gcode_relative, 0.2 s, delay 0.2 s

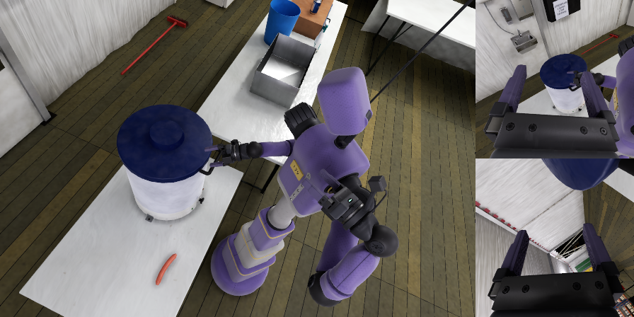R 281 -257 630, 88 -30 -37, -21 46 -86, 68. L 196 103 1042, 28 -96 -7, -91 -24 -33, 68. Camera 568 276 1552, -35 -44 -82, -91 38 18

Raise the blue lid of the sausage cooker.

T1 G91 G1 X-29.3 Y-4.2 Z-21.3 A-0.5 B7.0 C-1.8 S68.0
